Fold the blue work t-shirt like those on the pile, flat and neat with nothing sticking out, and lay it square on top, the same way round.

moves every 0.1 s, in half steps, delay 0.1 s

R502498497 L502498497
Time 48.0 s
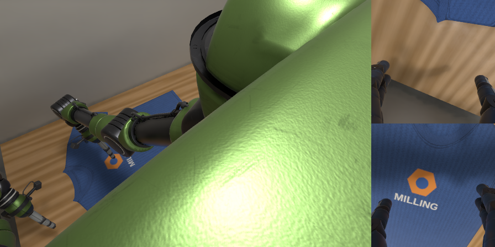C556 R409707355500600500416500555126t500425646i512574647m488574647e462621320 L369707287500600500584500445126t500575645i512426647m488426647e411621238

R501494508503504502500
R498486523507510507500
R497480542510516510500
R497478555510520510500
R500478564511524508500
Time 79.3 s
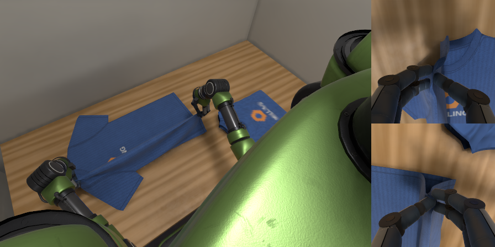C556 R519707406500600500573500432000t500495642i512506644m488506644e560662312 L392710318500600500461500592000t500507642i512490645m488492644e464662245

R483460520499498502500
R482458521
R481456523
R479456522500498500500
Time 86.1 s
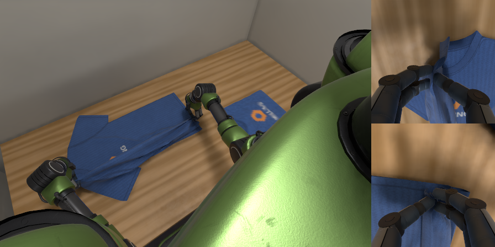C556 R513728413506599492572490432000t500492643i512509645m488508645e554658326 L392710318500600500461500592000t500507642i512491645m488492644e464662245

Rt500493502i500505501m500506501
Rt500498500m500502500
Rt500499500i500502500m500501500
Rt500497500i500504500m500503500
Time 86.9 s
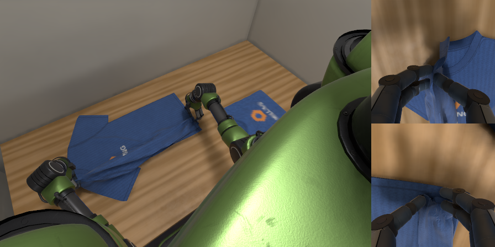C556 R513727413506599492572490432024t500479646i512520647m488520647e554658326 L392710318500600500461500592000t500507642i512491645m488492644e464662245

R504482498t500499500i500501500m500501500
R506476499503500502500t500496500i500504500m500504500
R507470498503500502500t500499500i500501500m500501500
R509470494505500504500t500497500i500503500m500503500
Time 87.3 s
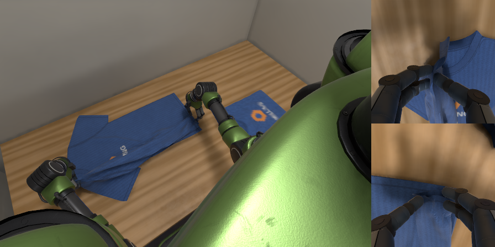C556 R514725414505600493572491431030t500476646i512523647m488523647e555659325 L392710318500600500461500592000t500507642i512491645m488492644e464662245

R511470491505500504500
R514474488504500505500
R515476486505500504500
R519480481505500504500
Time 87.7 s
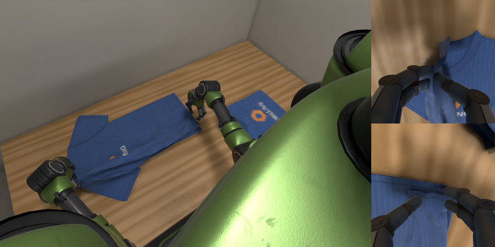C556 R516720412503600495572494431034t500474646i512525647m488525647e556660322 L392710318500600500461500592000t500507642i512491645m488492644e464662245

R522482476505500504500
R527486470505500504500
R530490465505500504500
R529492464
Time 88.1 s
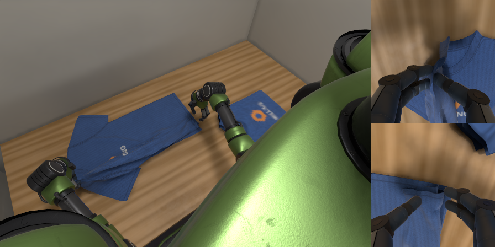C556 R519717409501600498572498431035t500474646i512525647m488525647e559661316 L392710318500600500461501592000t500507642i512491645m488492644e464662245

R526494467503500502500
R519496474
hold
hold
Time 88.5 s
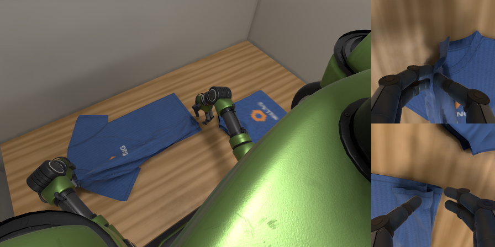C556 R523717404500600500572500431035t500474646i512525647m488525647e562662309 L392710318500600500461500592000t500507642i512491645m488492644e464662245

hold
R494500501505502504500t500499500i500501500m500501500 L504502495
R488500503510504507500t500496500i500504500m500504500 L506504492
R480500503515506511500i500504500m500504500 L508506489
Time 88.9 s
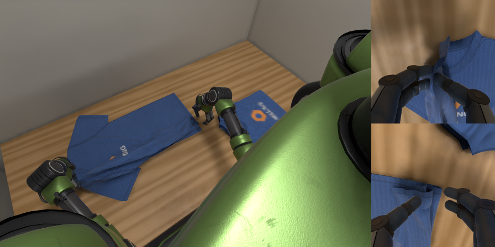C556 R523717404499600501572502431036t500473646i512525647m488526647e562662308 L392711318500600500461501592000t500507642i512491645m488492644e464662245

R475500504516506512500 L509508487
R472502504518508513500t500496500i500504500m500504500 L509510487
R469506505519508514500 L511512485
R469508505519508514500t500495500i500505500m500505500 L511512485
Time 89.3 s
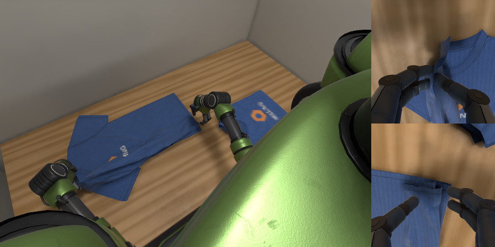C556 R518717405493599510569513429045t500468646i512530647m488530647e563663305 L393712316500600500461501592000t500507642i512491645m488492644e465662244

R471508506519508514500t500497500m500503500 L512514484
R474508506517508515500t500496500i500505500m500505500 L513514482
R475510504515506513500t500497500 L513516482
R480512503513506512500t500497500i500504500m500504500 L515516483
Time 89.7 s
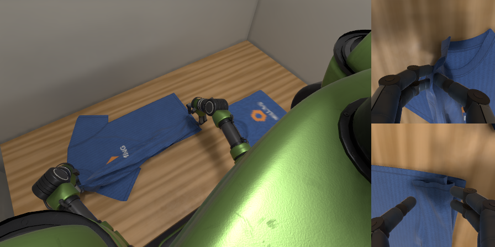C556 R513719406486597521564525427054t500464646i512535647m488535647e564663302 L395715314500600500461500592000t500507642i512491645m488492644e468662242

R483514503513504509500t500497500 L515516483
R489514502510504507500 L515516483
R493514500 L513516482
R497514498 L513516482
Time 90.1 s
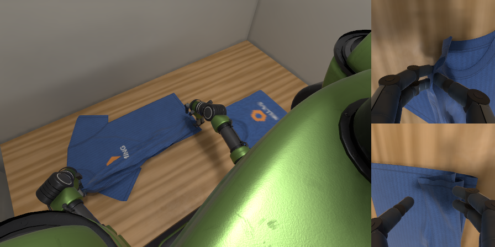C556 R510721407481594528561533428060t500461646i512538647m488537647e565663300 L397718311500600500461500592000t500507642i512491645m488492644e470663240

R498516499 L515514483
R501516498 L513514485
R501518498 L513512485
R503518500 L511512485
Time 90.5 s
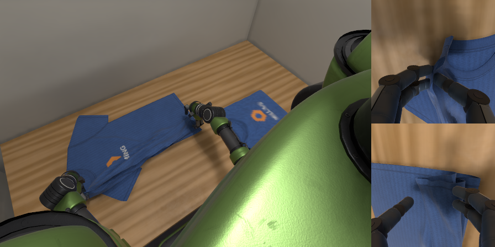C556 R510724407481594528560534428060t500461646i512538647m488538647e564663300 L399720309500600500461500592000t500507642i512491645m488492644e473663238

R501518498 L511512485
R501518498 L509510487502502501500
R501514498 L508508489
hold
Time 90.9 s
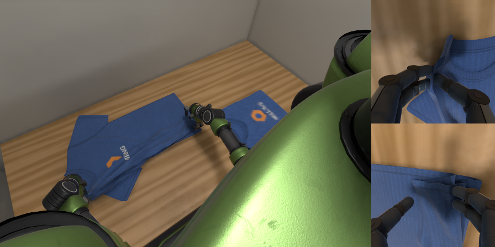C556 R510727407481594528560534428060t500461646i512538647m488538647e564663301 L401722306500600500462500592000t500507642i512491645m488492644e475663236

R501504498 L502502497500500500500
hold
hold
hold
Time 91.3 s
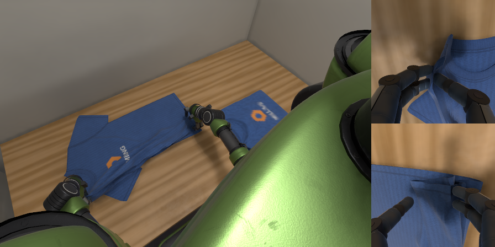C556 R510728407481594528560534428060t500461646i512538647m488538647e564663301 L401723306500600500462500593000t500507642i512491645m488492644e475663236

hold
hold
R501500498
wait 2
R500500500
hold
R501500498
R501500498
R504502495
R506502492
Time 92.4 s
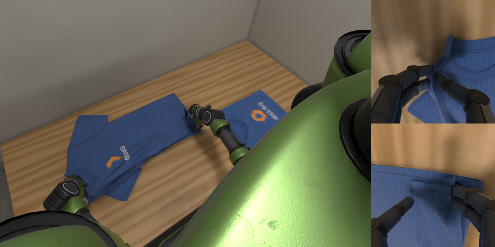C556 R510728407481594528560534428060t500461646i512538647m488538647e564663301 L401723306500600500462500593000t500507642i512491645m488492644e475663236

R509500487
R513500485
R515500483
R515502483
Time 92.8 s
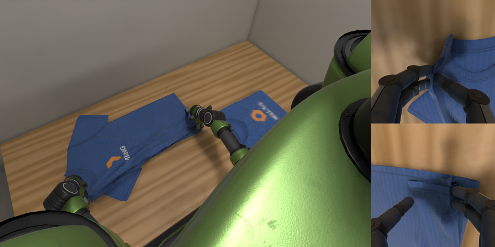C556 R511729406481594528560534428060t500461646i512538647m488538647e565663300 L401723306500600500462500593000t500507642i512491645m488492644e475663236

R513500482
R513500482
R514502481
R515502479
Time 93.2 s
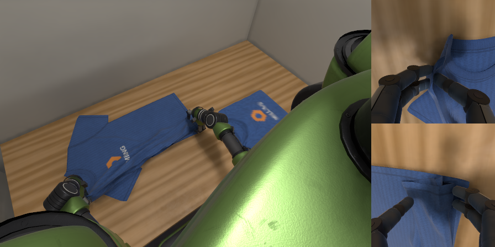C556 R513729403481594528560534428060t500461646i512538647m488538647e566663297 L401723306500600500462500593000t500507642i512491645m488492644e475663236

R517502480
R517500480
R516500482
R514500481
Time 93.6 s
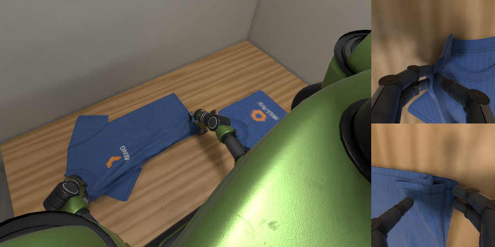C556 R516729400481594528560534428060t500461646i512538647m488538647e567663293 L401723306500600500462500593000t500507642i512491645m488492644e475663236

R514502481
R514502481
R515500483
R515500483
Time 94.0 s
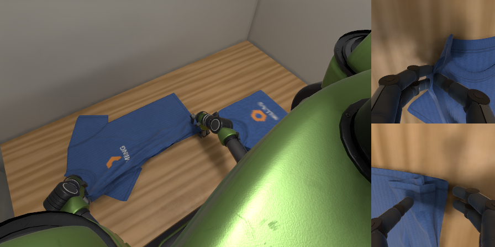C556 R518730397481594528560534428060t500461646i512538647m488538647e568662290 L401723306500600500462500593000t500507642i512491645m488492644e475663236

R513502482
R513502482
R511500485
hold
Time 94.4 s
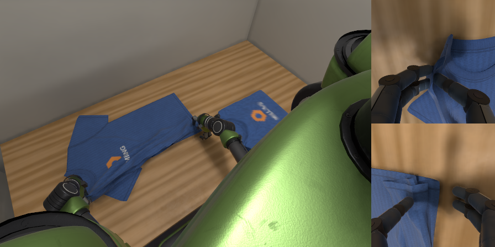C556 R520730394481594528560534428060t500461646i512538647m488538647e569662287 L401723306500600500462500593000t500507642i512491645m488492644e475663236

hold
hold
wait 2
R501496498492500494500
R503492500483500490500
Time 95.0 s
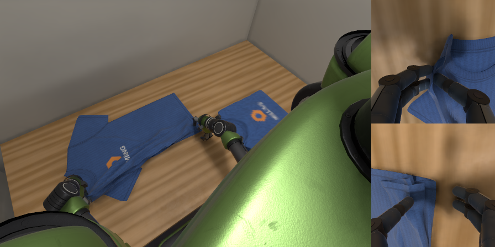C556 R521730394481594528560534428060t500461646i512538647m488538647e569662286 L401723306500600500462500593000t500507642i512491645m488492644e475663236

R503488502473500483500
R505490504468500479500
R505490504468500476500
R505492504468500476500
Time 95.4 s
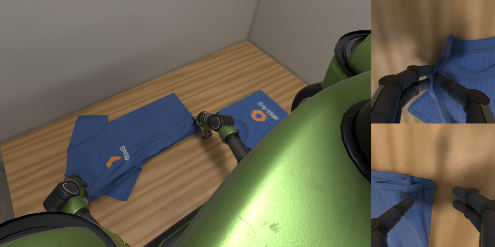C556 R521729393488598516563520425060t500461646i512538647m488538647e568662291 L401723306500600500462500593000t500507642i512491645m488492644e475663236

R506492502469500478500
R504494501471500482500
R504494501478500486500
R503496500484500491500
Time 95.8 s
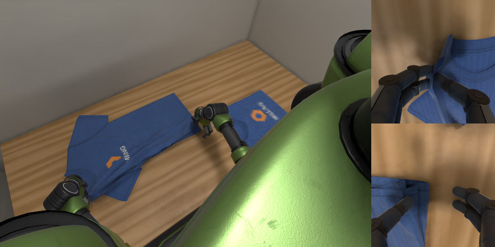C556 R522728394501600498564498423060t500461646i512538647m488538647e564663301 L401723306500600500462500593000t500507642i512491645m488492644e475663236

R501500498492500494500
R501506498
R501510498
R501514498
